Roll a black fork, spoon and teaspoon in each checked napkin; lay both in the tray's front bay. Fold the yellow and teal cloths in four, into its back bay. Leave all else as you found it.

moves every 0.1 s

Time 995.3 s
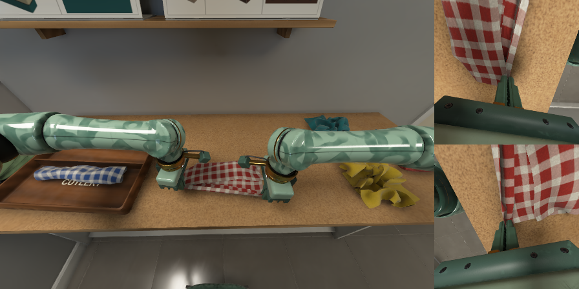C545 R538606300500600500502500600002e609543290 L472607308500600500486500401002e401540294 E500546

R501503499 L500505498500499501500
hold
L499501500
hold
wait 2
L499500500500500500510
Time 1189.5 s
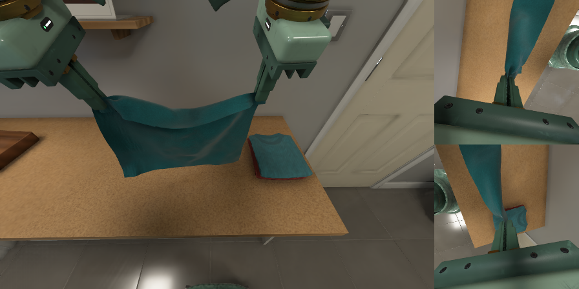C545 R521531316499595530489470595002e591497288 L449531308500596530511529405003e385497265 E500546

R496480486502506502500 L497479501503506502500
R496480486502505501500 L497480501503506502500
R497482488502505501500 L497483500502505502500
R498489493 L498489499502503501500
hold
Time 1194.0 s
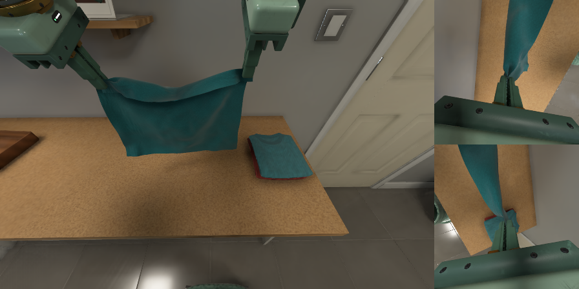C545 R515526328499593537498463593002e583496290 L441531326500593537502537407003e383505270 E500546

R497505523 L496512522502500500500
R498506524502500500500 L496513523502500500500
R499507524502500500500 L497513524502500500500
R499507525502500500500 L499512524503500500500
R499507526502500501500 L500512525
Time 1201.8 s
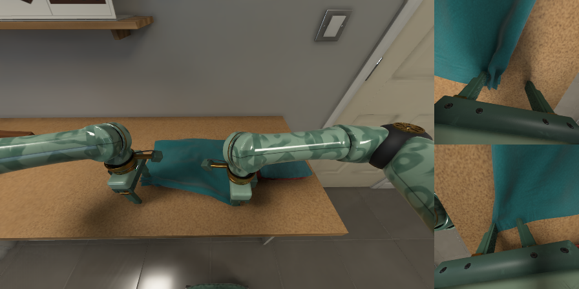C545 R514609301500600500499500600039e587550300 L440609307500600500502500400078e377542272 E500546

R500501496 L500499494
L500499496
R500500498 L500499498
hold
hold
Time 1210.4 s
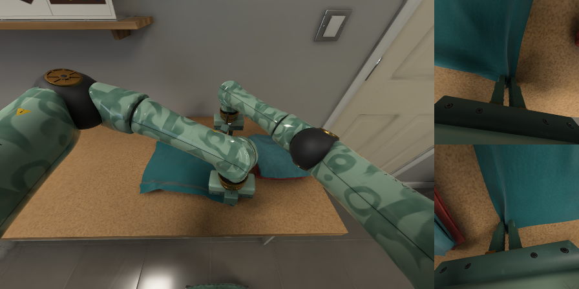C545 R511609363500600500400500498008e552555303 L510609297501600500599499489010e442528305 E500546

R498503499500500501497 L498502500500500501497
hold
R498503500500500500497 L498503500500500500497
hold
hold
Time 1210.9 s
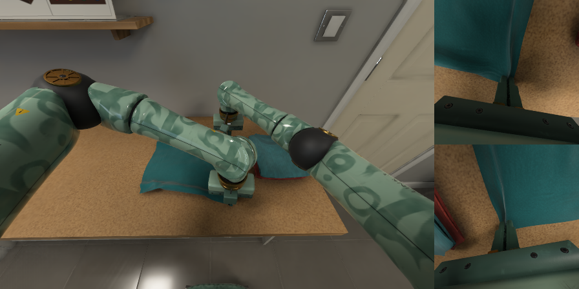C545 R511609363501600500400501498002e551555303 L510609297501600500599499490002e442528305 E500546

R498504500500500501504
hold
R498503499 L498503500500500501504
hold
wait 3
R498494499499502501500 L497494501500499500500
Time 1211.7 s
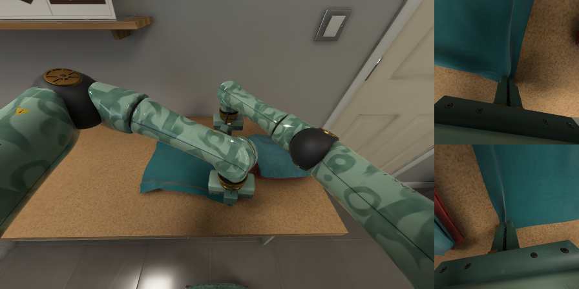C545 R511609363501600500400501498002e552555303 L510609297500600500599500490002e442528305 E500546

R498485499499504501500 L495484501500498501500
R500477499500505500500 L495477500499497501500
R501475498500505500500 L495476499500497501500
R502476498500506501500 L494476500500500500500
R502477498500508501500 L491477501500504500500
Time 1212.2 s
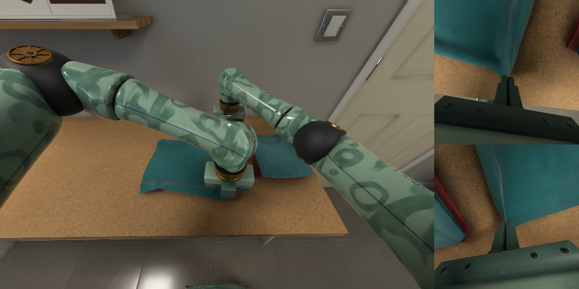C545 R510600362500600500400500505002e554551304 L507600297499600500600501493002e439520303 E500546

R503477496500509500500 L488477500500508500500
R503477495500510500500 L486477500501510500500
R505476494500511500500 L483477499501511501500
R505477493500511500500 L480477500501511501500
R506477492500512500500 L478477500500512501500
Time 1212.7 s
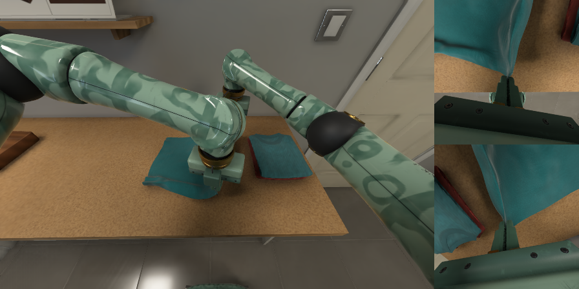C545 R513587360499600501403499525002e559546305 L499587298500600502597501476002e429513300 E500546

R506477491500512500500 L477477499500512500500
R507476490501512500500 L476476499501512500500
R506475489501512501500 L476475500501513501500
R506474488501514501500 L477475500501514502500
R505474487501515501500 L477475501502515502500
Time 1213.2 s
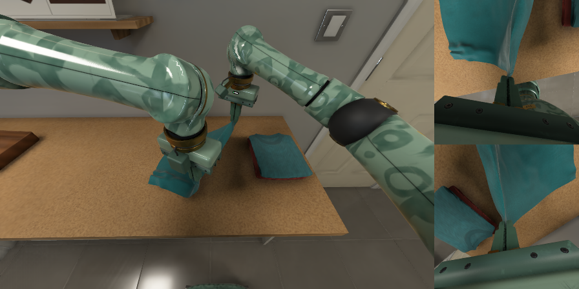C545 R516576356499600504410497544002e568539306 L488575298500600503590502456002e415507295 E500546

R505475484501516501500 L476474502502515502500e477495488
R505474482502516501500 L476474503503516502500
R505473480502516502500 L476474504503516502500
R505474478502516502500 L476474504503516502500
R505474477502516502500 L477474504503516502500
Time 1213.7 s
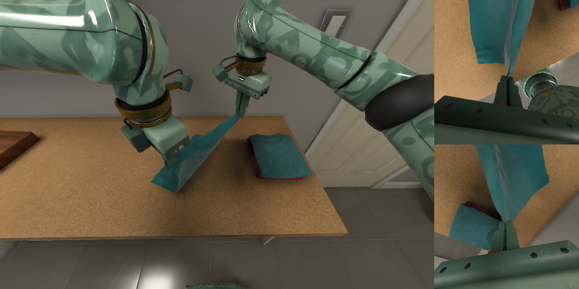C545 R519561346498600509428492569002e578528303 L474561300499600509572507431002e402505287 E500546

R504475476502516501500 L478475504503516502500
R503475475502516501500 L480476505503516502500
R502476475502516502500 L481477505502516502500
R502477476502516502500 L483478504503516502500
R501479477502515502500 L486479504503515503500
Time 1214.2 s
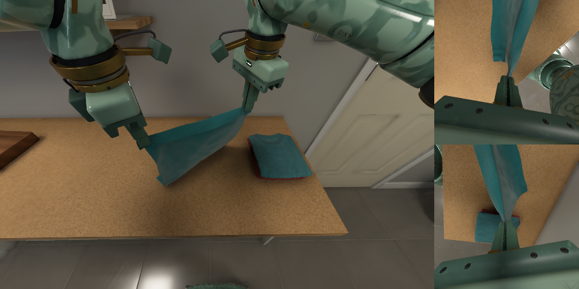C545 R520549334499599515452486587002e586514298 L463548302500599515549513414002e393504280 E500546

R500480476502514502500 L488480504503514503500
R500481476502513502500 L489481504503513503500
R500481477502512502500 L490482503503512503500
R499482477502512503500 L491483503503512503500
R499484477502512503500 L492484503503512502500
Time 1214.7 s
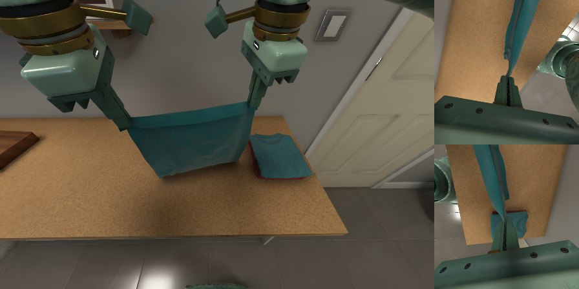C545 R520539322499598520474481595002e589502292 L458539305499598520526520405002e390503276 E500546

R499485478502511502500 L493485503503511502500
R499486478502511502500 L493486503502510503500
R499487479502510502500 L494487503502510503500
R499487480502510502500 L496488503502510502500
R498489481502509502500 L497489503502509502500
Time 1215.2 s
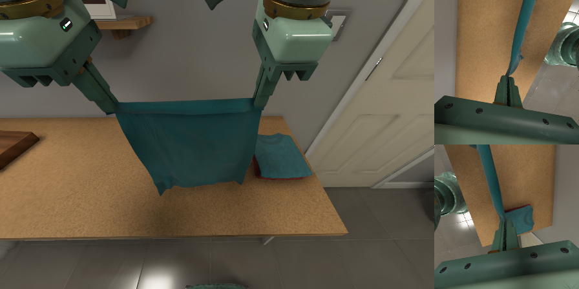C545 R520532312499597524492476597002e591493285 L454532306499597524508524403002e389502274 E500546

R498493488501505501500 L498493501502505501500
L499497500501502501500
hold
hold
hold
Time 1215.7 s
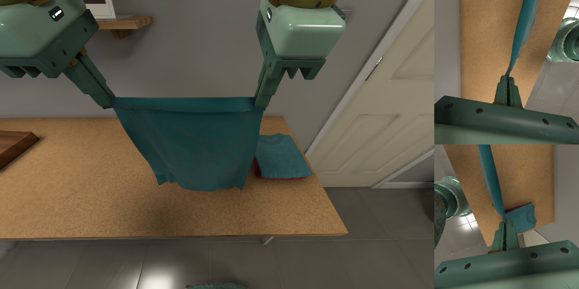C545 R519530308499597525499475597002e590490283 L454530307499597525501525403002e389502274 E500546

hold
R500500498
L501500499
hold
hold
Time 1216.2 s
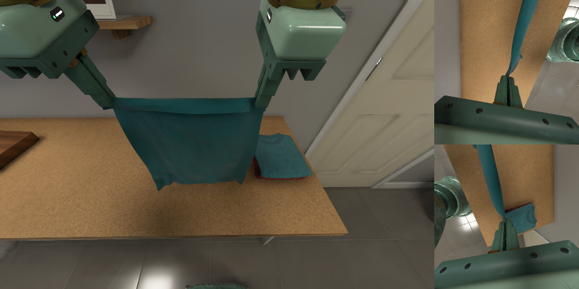C545 R519530308499597525499475597002e590490283 L454530307499597525502525403002e389502274 E500546

hold
R500499499
hold
hold
hold
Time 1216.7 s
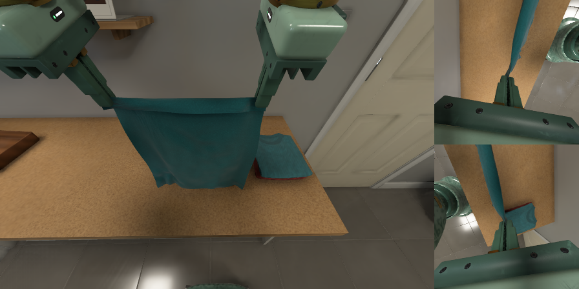C545 R519530308499597525499475597002e590490283 L454530307499597525502525403002e389502274 E500546

hold
hold
hold
hold
hold
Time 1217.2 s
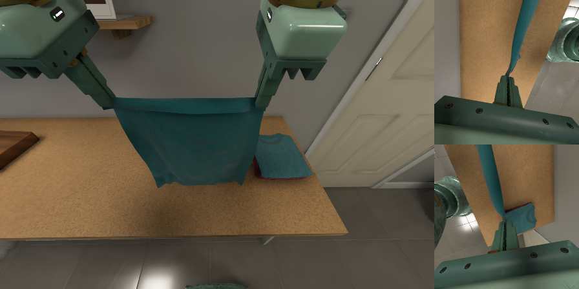C545 R519530308499597525499475597002e590490283 L454530307499597525502525403002e389502274 E500546

hold
hold
hold
hold
hold
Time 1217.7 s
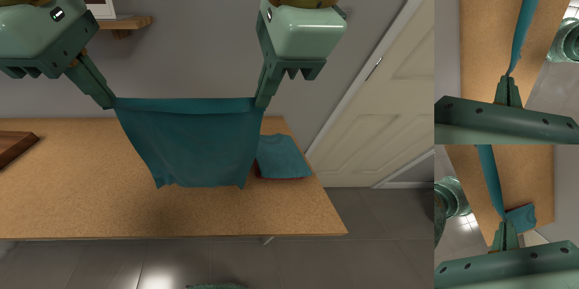C545 R519530308499597525499475597002e590490283 L454530307499597525502525403002e389502274 E500546

hold
hold
hold
hold
hold
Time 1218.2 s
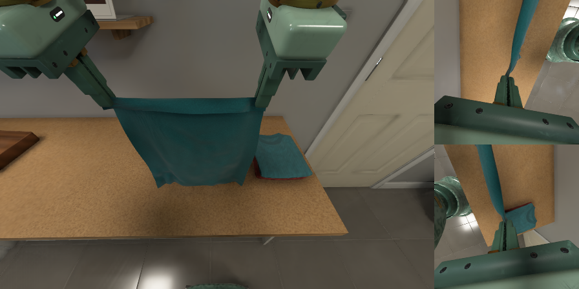C545 R519530308499597525499475597002e590490283 L454530307499597525502525403002e389502274 E500546

hold
hold
hold
hold
hold
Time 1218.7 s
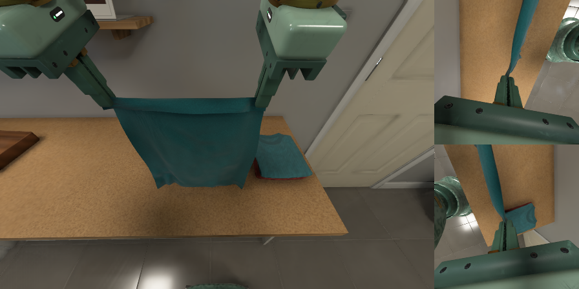C545 R519530308499597525499475597002e590490283 L454530307499597525502525403002e389502274 E500546

hold
R501507499498500500500 L500508497498500499500
R501515498496500500500 L500516496496500499500
R500519500496500500500 L500519499496500499500e497515507
R499518503497500500500 L500518503497500500500
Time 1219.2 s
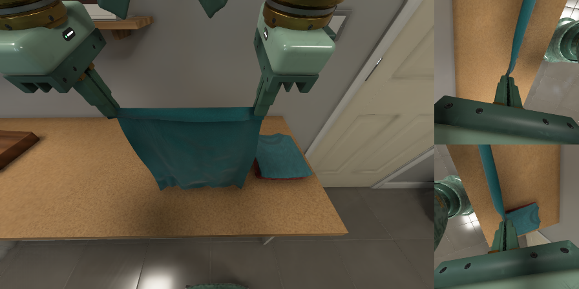C545 R520534307499598522498478598002e591493285 L454534306500598522502522402002e388505276 E500546

R500518508498500500500 L500518509497501500500
R500518514498500500500 L500518514
R500518518498501500500 L500518518498500500500
R500519520 L500518519
R500519519 L500519519
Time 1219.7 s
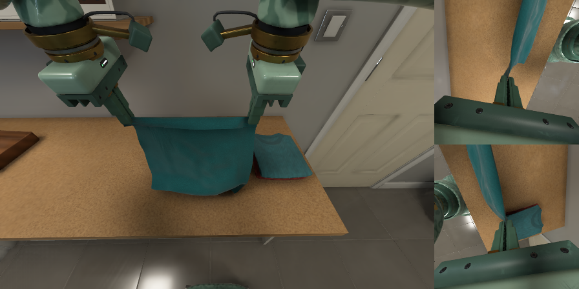C545 R519545315500598517499482598002e590500290 L454545314500599517502517401002e389513280 E500546

R500519518500500500500 L500520518
R500520518 L500520518
R499520519 L500520519
R499521519 L500521520
R500521520e498522510 L500521520e502511505
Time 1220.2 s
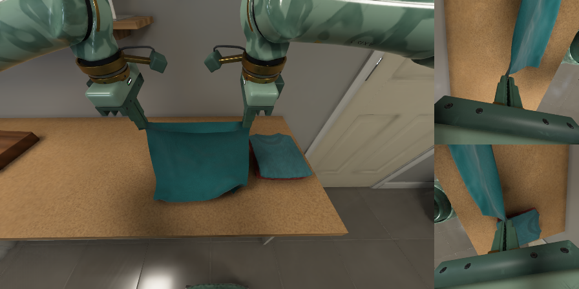C545 R519556325500599517499483599002e588509295 L454556324500598517501517402002e391522285 E500546

R500521520 L499521520e504521508
R500521521 L500520521
R500520521501500501500 L500521521
R500520521502500501500 L500521521502500500500
R500520521502500500500 L500520521
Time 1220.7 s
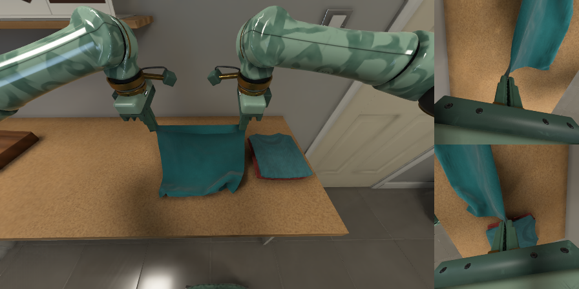C545 R519567336499598518499482598002e587520299 L454567335500598518502518402002e394532289 E500546

R499521521502500500500 L500520521502500500500
R500520522 L500520521
R500519522502500500500 L500519521502500500500
R500517521 L500517521
R500517521502500500500 L500517521502500500500
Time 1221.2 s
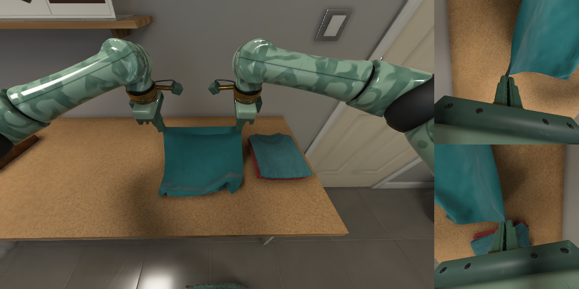C545 R519578348500598520498480598002e583528302 L453578346500598520502520402002e398540292 E500546

R500516521503500500500 L500516521503500500500
R500515521503500500500 L500515521503500500500
R500513520503501500500 L500513520503500500500
R500513520503501500500 L500512520503500500500
R500512520503500500500 L500511520503500500500
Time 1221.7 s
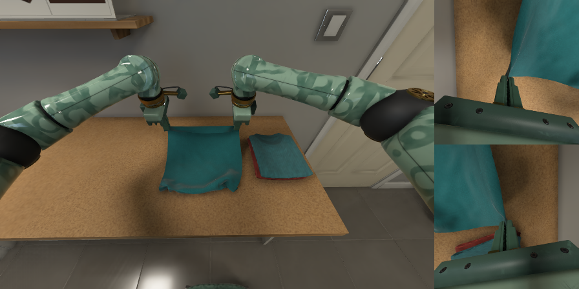C545 R519586359500597524499476597002e578535304 L453586358500597524502524403002e403547295 E500546

R500511519503500501500 L500510519503500500500
R500509518503500501500 L500509518503500500500
R500507516503500500500 L500508516503500500500
R500504510 L501504510
L500501503
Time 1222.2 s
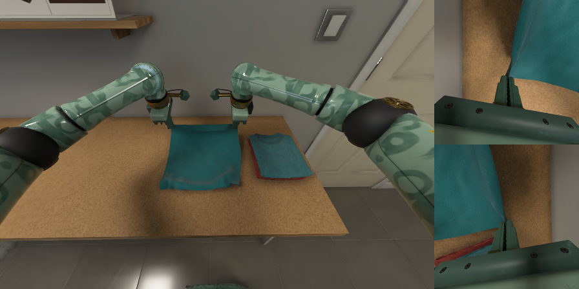C545 R519591367500596527499473596002e574539305 L453591366500596527502527404002e408550296 E500546

hold
hold
hold
R500495502501500500500 L500495502501500500500
R499490505503500500500 L499490505503500500500
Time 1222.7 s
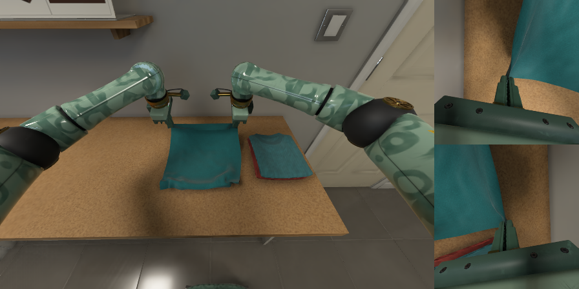C545 R519590368500596528499472596002e574539305 L453590367500596528502528404002e408550296 E500546

R499487507504500500500 L499487507504500500500
R499486508505500500500 L499486508505500500500
R500484508505500500500 L500485508505501500500
R499484507505500500500 L500484507505501500500
R500484507504500500500 L500484507504500500500
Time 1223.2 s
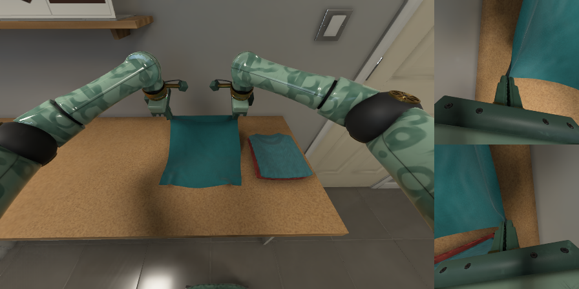C545 R518582372500593536498464593002e573536305 L453583371500593536501536407002e408547297 E500546

R500485506503500500500 L500484506503500500500
R500486505503500500500 L500486505502500500500
R500488504 L500488504502500500500
R500492502 L500492502
hold
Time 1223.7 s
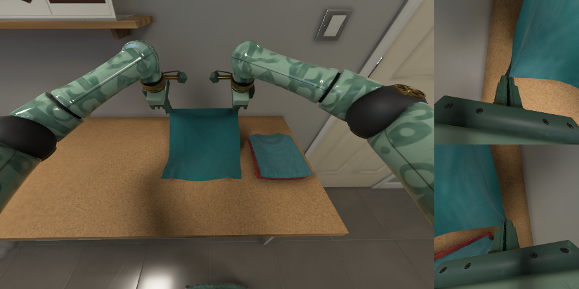C545 R518577375500592539498461592002e572534305 L453577374500592539501539408002e409545298 E500546

hold
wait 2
R500506500 L500506500
R500513501499500500500 L500513501499500500500
R500517501 L500517501
R500517501499500501500 L500517500499500501500
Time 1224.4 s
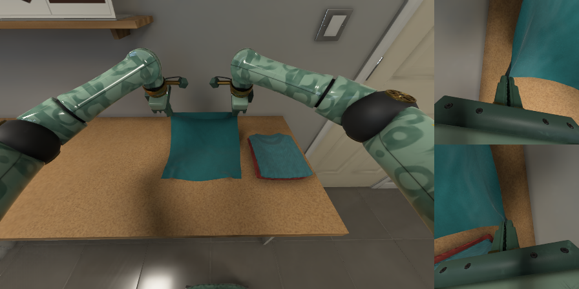C545 R518582375499593538498462593002e572536305 L453583374500593538501538407002e409547298 E500546

R500517500498500500500 L500517499498499501500
R500518498498500500500 L500518498
R500517494497500500500 L500518494497500500500
R500515489496500500500 L500514489496500500500
R500504484495500500500 L500504484495500500500
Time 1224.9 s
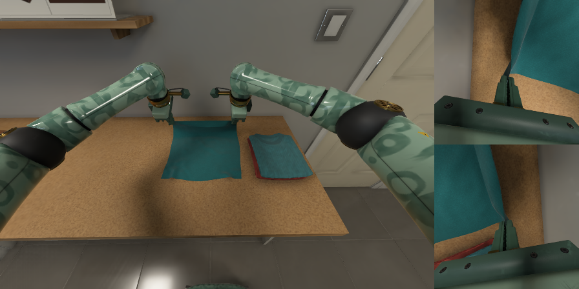C545 R518591372499595532498468595002e571541305 L453591371499595532502532405002e410551297 E500546

R500494480494500500500 L500494481494500500500
R501488478494500500500 L500489478494500500500
R501489476494500500500 L501490475494500500500
R501495474494500500500 L500494474494500500500
R500499473494500500500 L500498474493500500500
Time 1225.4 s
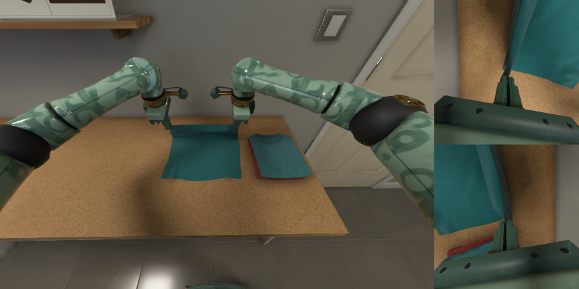C545 R519588361499597523498477597002e576538304 L453587359499597523502523403002e405548296 E500546

R500502473494500500500 L500502473493500500500
R500503473493500500500 L501504473494500500500
R500505474494500500500 L500505475494500500500
R500506476494501500500 L500506476494500500500
R500509478495500500500 L500509478495500500500
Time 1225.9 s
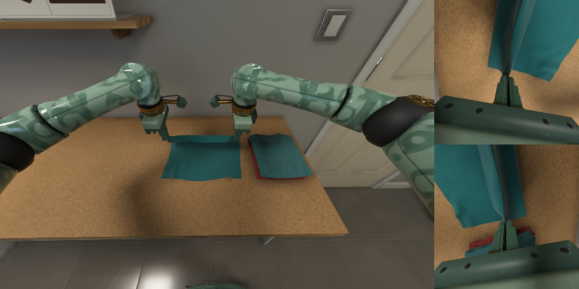C545 R519590348499599513499487599002e581537303 L453590346499599513502513401002e400547293 E500546

R500512479495500500500 L501513479495500500500
R500515480495500500500 L501516480495500500500
R500516482495500500500 L500516481495500499500
R500516483496500500500 L500515482496500499500
R500515483496500500500 L500515483496500500500
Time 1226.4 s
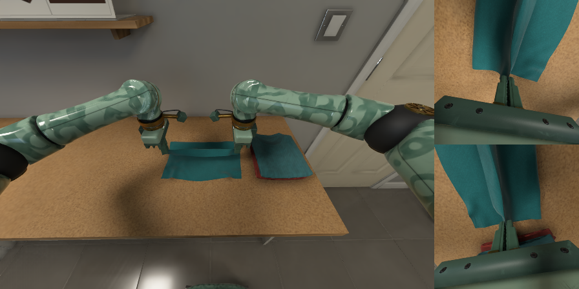C545 R519597339499600506499494600002e584541302 L453597338500600506502506400002e397550290 E500546

R500514484496500500500 L500515485496500500500
R501515485496500500500 L500514486497500500500
R500515487 L500514487497500500500
R500514489498500500500 L500514489
R500512495 L500513495
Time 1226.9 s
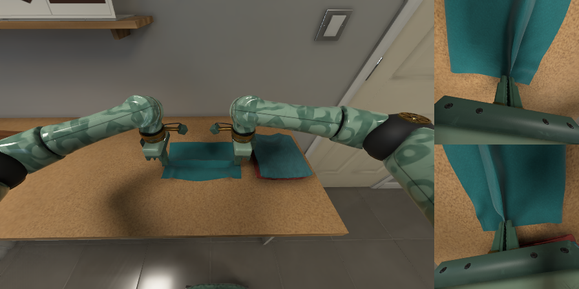C545 R519606332500600500498500600002e585545302 L453606330500600500502500400002e395554288 E500546

R500510501 L500511501
R500506502 L500507502
R500503501
hold
hold
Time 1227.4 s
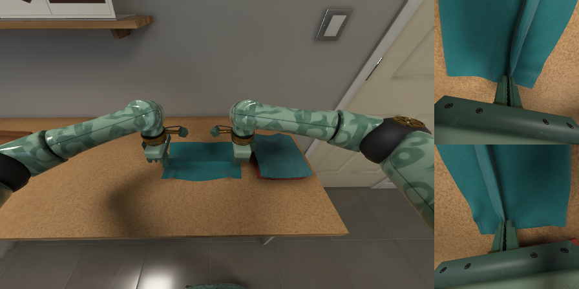C545 R519609332499600500498500600002e585547301 L453609331500600500502500400002e395555288 E500546

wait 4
R500500500
R500501500
R500501499500500500510 L500500499500500500510
R500499498500500500505 L500500498500500500505
R500498497500500500506 L500500497500500500503
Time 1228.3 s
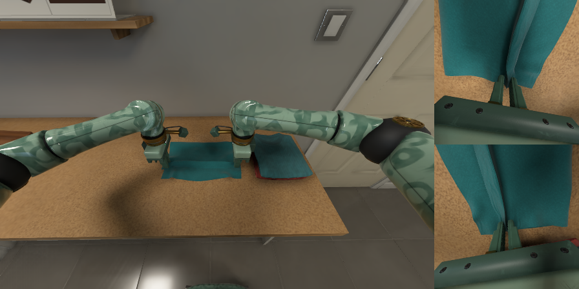C545 R519609332499600500498500600008e585547301 L453609331500600500502500400012e395556288 E500546

R500499496 L500499497
R500501496500500500506 L500500496500500500505
R500501496 L500500496
R500501496500500500505 L500501496500500500506
R500500496 L500501497
